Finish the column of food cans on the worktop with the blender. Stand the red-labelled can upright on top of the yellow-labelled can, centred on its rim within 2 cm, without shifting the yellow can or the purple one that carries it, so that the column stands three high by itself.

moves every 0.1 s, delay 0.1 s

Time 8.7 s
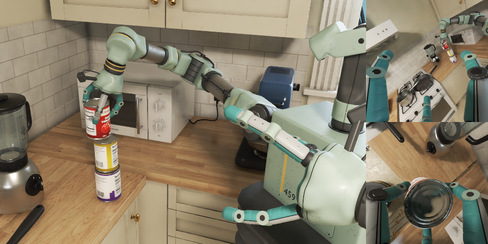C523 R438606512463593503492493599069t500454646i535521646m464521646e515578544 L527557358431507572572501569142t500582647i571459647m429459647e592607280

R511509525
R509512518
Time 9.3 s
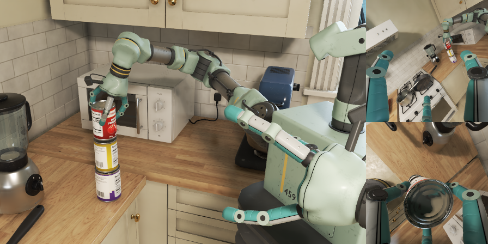C523 R440612521464593504492493599069t500454646i535521646m464521646e523577548 L527557358431507572572501569142t500582647i571459647m429459647e592607280

R502502499500500500500
R503501499i459473476m544475476
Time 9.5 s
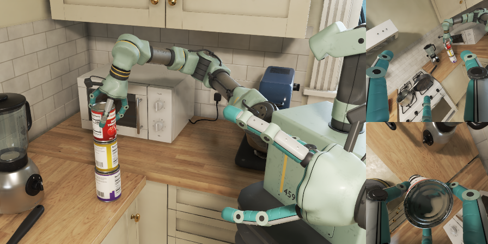C523 R440613521464593504492493599069t500454646i535521646m464521646e523577548 L526557358431507572572501569142t500582647i571459647m429459647e592607280

hold
hold
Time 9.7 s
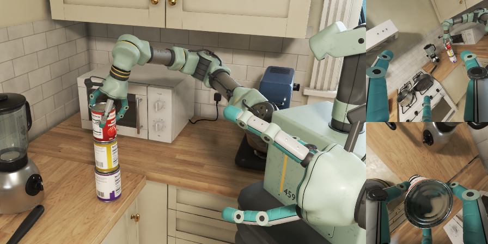C523 R440613521464593504492493599069t500454646i535521646m464521646e523577548 L527557358431507572572501569142t500582647i571459647m429459647e592607280

hold
hold
Rt500526493i469480486m533481486
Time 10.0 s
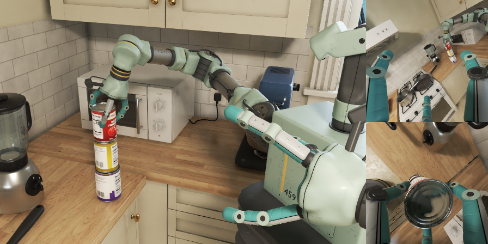C523 R440613521464593504492493599069t500454646i535521646m464521646e523577548 L527557358431507572572501569142t500582647i571459647m429459647e592607280

R502498500t500508499i490494498m510494498
Rt500499500i501500500m499500500
Rt500498500i501501500m498501500
Rt500497500i502501500m498501500
R502497499t500496500i503502500m496502500
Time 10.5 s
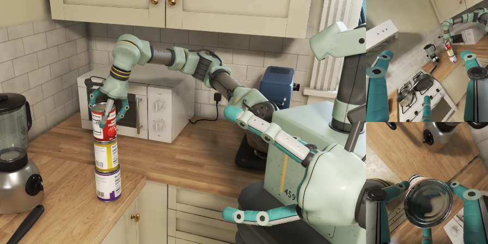C523 R440613521464593504492493599075t500451646i538522646m462522646e523577548 L527557358431507572572501569142t500582647i571459647m429459647e592607280

R502491499t500487500i514508500m487507500
R502483500t500481500i521511500m481511500
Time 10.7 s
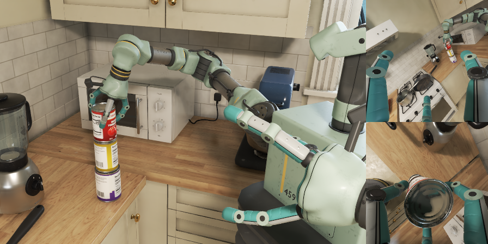C523 R440613521464593504492493599079t500449646i539523646m460523646e523577548 L527557358431507572572501569142t500582647i571459647m429459647e592607280

R504472501t500485500i518510500m483510500
R508462502500500501500m490506500e497492497
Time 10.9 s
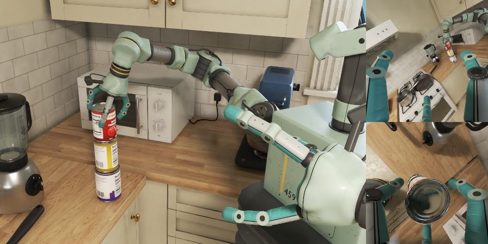C523 R440609521464593504492493599113t500434646i556532647m445532647e522576548 L527557358431507572572501569142t500582647i571459647m429459647e592607280

R519452504499498505500
R530448506498495511500
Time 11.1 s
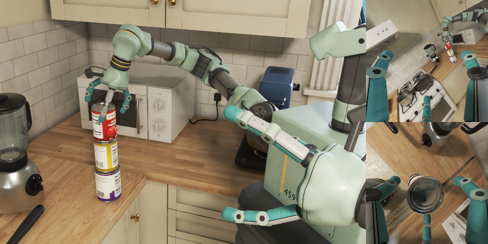C523 R442602522463593504492493599120t500432646i559534647m442534647e523574548 L526557358431507572572501569142t500582647i571459647m429459647e592607280

R544453510497493516500e561485515
R553462513497493518500e577493517
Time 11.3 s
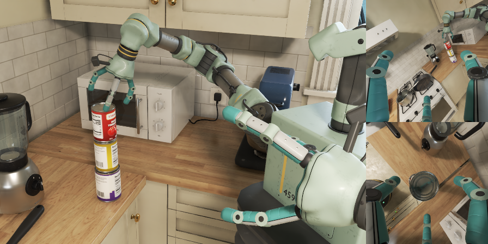C523 R448593523455589501488494599120t500432646i559534647m442534647e532571550 L526557358431507572572501569142t500582647i571459647m429459647e592607279

R556474514497493518500
R553483512496494516500
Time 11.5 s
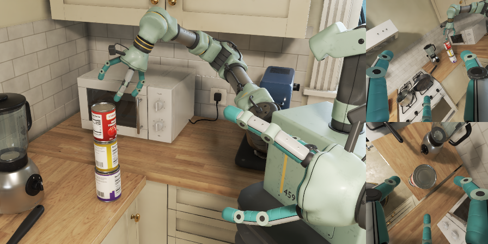C523 R454588525447585498486494599120t500432646i559534647m442534647e539570552 L527556358431507572572501569142t500582647i571459647m429459647e592607279

R542491509497495513500
R531495507498496509500
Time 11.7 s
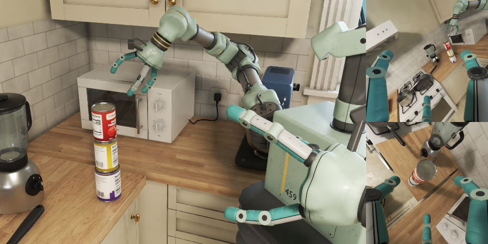C523 R465585528438578493483495598120t500432646i559534647m442534647e557575555 L527556358431507572572501569142t500582647i571459647m429459647e592607280

R518497504
hold
